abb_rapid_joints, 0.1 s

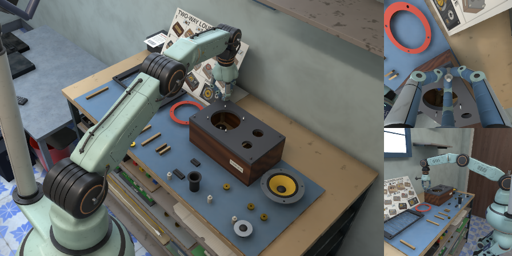R joints -11 56 41 -2 76 72, 657 131 151, 0 -1 -100, 49 -87 1, 9, tips 0 -11 145, 11 7 145, -11 6 146. Torso joints 288. Base. Camera -233 -644 1115, 49 52 -70, 73 -68 0
MoveAbsJ [-11.4,56.2,41.3,-2.2,76.0,72.5], vmax, fine, tool0;
g_MoveTo 8.5;
Set_thumb [0.0,-10.7,145.1];
Set_index [11.1,7.2,145.2];
Set_middle [-11.2,6.3,145.5];
Set_torso [288.1];
Set_base [0.0,0.0,0.0];

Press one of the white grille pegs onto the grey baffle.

MoveAbsJ [-11.4,57.7,40.4,-2.1,76.0,72.4], vmax, fine, tool0;
g_MoveTo 14.4;
Set_thumb [0.0,9.8,132.5];
Set_index [-14.9,-8.8,125.5];
Set_middle [16.1,-9.4,124.9];
Set_torso [287.3];
